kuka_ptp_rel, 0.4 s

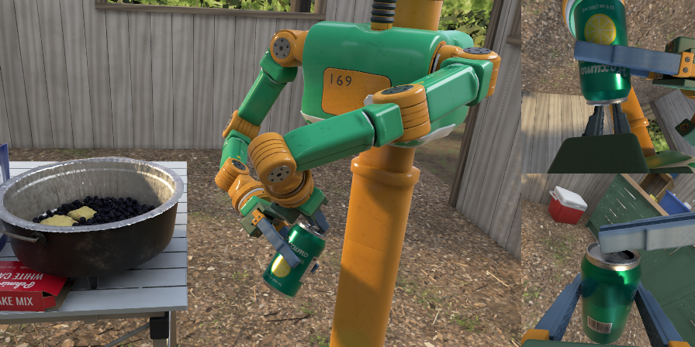R joints 4 31 -36 101 -91 40 -105, 329 34 83, 25 90 -36, 85 -3 52, 65. L joints 82 -4 -107 34 -52 110 -152, 290 35 143, -72 -3 -70, -12 -98 17, 12. Torso joints 735. Camera 925 361 508, -76 -54 -37, -60 80 5

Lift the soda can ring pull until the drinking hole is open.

R: PTP_REL {A1 0.25, A2 -0.17, A3 0.05, A4 -0.20, A5 0.25, A6 -0.03, A7 -2.24}
R: GRIP(55.0)
L: PTP_REL {A1 0.23, A2 0.63, A3 0.10, A4 1.18, A5 0.11, A6 -0.26, A7 0.48}
L: GRIP(0.0)
